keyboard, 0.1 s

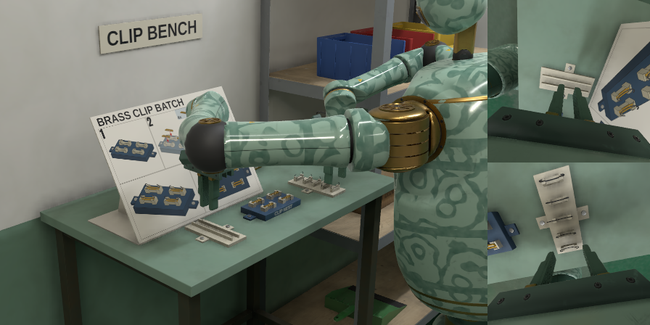R 241 611 1626, 0 100 0, 67 0 75, 52. L -76 578 1367, 0 100 1, -74 -1 67, 18. Base. Camera 661, 0 33 94, 100 0 0

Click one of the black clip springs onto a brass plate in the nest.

-
